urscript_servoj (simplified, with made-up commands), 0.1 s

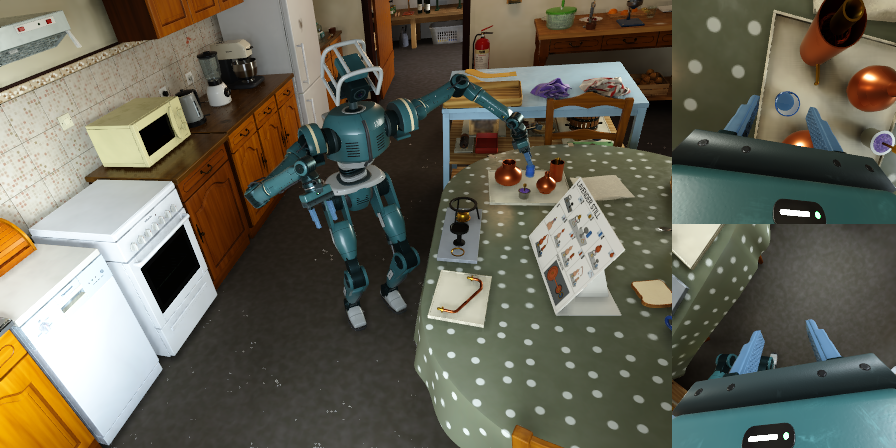R joints 54 62 -29 116 -104 103 26, 457 -317 268, 36 9 -93, 24 -97 0, 60. L joints 39 108 -79 78 -76 37 25, 248 759 93, 22 30 -93, 80 -60 0, 66. Torso joints 362. Base. Camera 1758 -657 1146, -80 23 -56, 36 92 -14
right: servoj([0.9511, 1.0860, -0.5077, 2.0178, -1.8118, 1.7932, 0.4478])
right: rq_move(117)
left: servoj([0.6873, 1.8851, -1.3777, 1.3604, -1.3245, 0.6443, 0.4314])
left: rq_move(102)
set_torso([0.362])
set_base([0.000, 0.000, 0.0000])

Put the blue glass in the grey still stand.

right: servoj([0.9534, 1.0829, -0.5094, 2.0164, -1.8132, 1.7952, 0.4484])
left: servoj([0.6769, 1.8477, -1.3844, 1.3329, -1.3309, 0.6261, 0.4393])
set_base([0.000, 0.000, -0.0003])
